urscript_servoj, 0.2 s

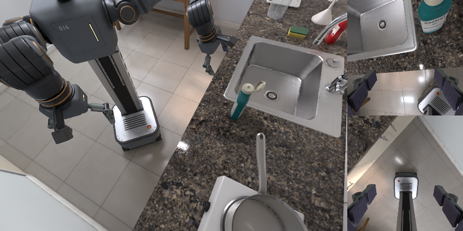R joints 105 -23 12 7 -115 25, 606 30 290, 0 0 -100, 0 -100 0, 106. L joints 7 108 110 84 -94 54, 422 517 202, 7 42 -91, 58 -75 -30, 106. Torso joints 695. Camera 875 210 692, -49 10 -86, 30 95 -6
servoj([1.8358, -0.4054, 0.2035, 0.1138, -2.0156, 0.4424]) # right
rq_move(0) # right
servoj([0.1137, 1.8845, 1.9275, 1.4711, -1.6424, 0.9349]) # left
rq_move(0) # left
set_torso([0.695])

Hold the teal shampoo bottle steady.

servoj([1.8413, -0.4047, 0.1928, 0.1163, -2.0102, 0.4417]) # right
servoj([-0.0688, 2.0906, 1.9988, 1.2973, -1.4369, 1.4118]) # left
